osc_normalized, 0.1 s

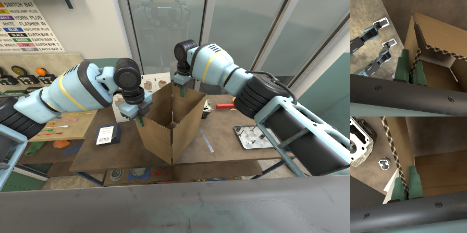R 604 -67 280, 2 0 -100, -82 57 -2, 3. L 416 118 282, -3 0 -100, 82 -57 -3, 3. Base. Head -3 47. Camera 107 -2 652, 67 -3 -74, -5 -100 0

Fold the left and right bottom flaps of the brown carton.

[0.000, 0.000, 0.000, 0.000, 0.000, 0.000, 0.93, 0.000, 0.000, 0.000, 0.000, 0.000, 0.000, 0.94, 0.026, 0.033, -0.032, 0.000, 0.000]
